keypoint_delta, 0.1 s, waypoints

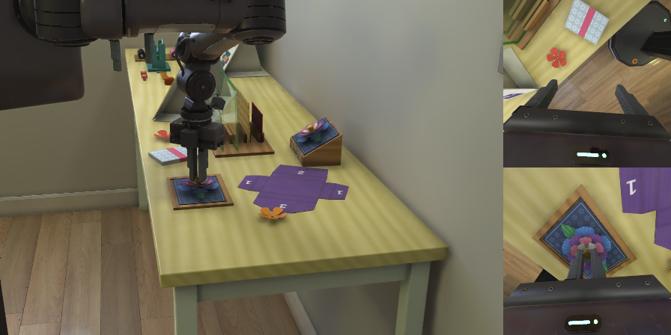R -113 536 1341, 0 100 1, 91 0 -41, 12. L -293 347 1628, 0 100 0, -58 0 -82, 102. Base. Camera 577, 0 36 93, 100 -1 0

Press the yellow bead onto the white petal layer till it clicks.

R498514500513500493491500503 L502500499498500501497500501 B500500500
